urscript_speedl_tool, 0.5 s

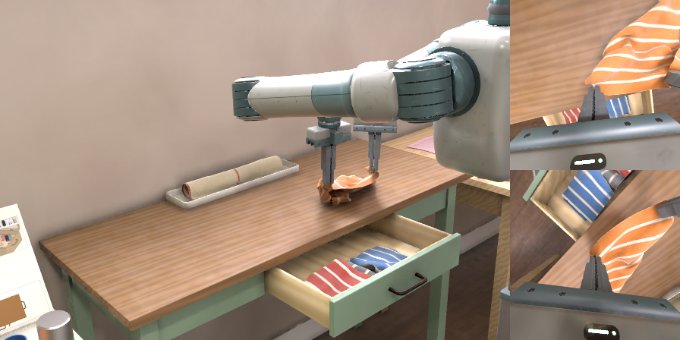R 341 649 1759, -1 100 0, -97 -1 25, 2. L 189 648 1662, -2 100 1, 85 1 53, 3. Base. Camera 1622, -1 34 94, 100 4 0

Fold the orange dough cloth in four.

speedl(in_tool([0.012, 0.057, -0.086, -0.06, -0.03, 0.72]), a=5) # right
rq_move(252) # right
speedl(in_tool([0.026, -0.050, -0.085, 0.02, 0.06, -0.03]), a=5) # left
rq_move(252) # left
set_base([0.000, 0.000, 0.000])
